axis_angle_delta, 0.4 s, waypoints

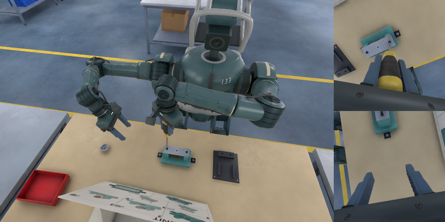R 325 -321 148, 0 51 -86, 100 1 0, 60. L 329 -142 209, -1 0 -100, -63 -78 0, 29. Base. Camera 758 -59 790, -66 -13 -74, -18 98 -1

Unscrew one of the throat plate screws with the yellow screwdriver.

right position: 0.0 0.0 0.0
left position: -0.1 -0.2 -0.4; rotation: 0.01 0.00 1.00 48.5; gripper: 0.0
